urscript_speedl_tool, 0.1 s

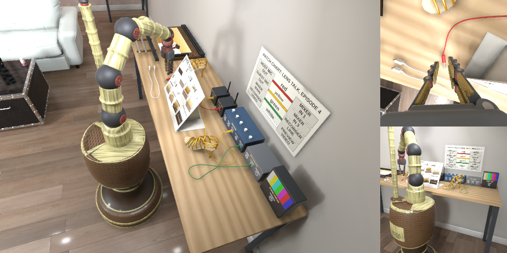R -85 905 1326, 2 100 8, 63 5 -77, 26. Base. Camera 1854, 6 75 66, 100 -8 0

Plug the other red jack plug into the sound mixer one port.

speedl(in_tool([-0.002, 0.000, 0.071, -0.04, -0.20, -0.03]), a=5)
rq_move(204)
set_base([0.000, 0.000, 0.00])
